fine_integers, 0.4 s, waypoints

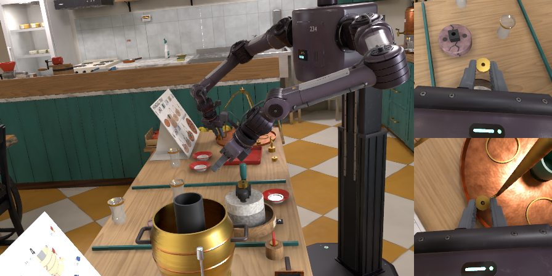R 268 -612 37, -40 -29 -87, -59 81 0, 23. L 592 154 192, 49 -51 -71, -72 -70 0, 22. Base. Camera 1009 1233 651, -33 -90 -30, -92 37 -10
26774,-61222,3685,8176,-25079,2167,2332,59227,15368,19184,24496,-10291,10085,2239,0,0,0

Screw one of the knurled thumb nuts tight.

27009,-61326,3669,4976,-25752,1371,1247,59226,15309,19191,24492,-10294,10083,1329,-2,3,1
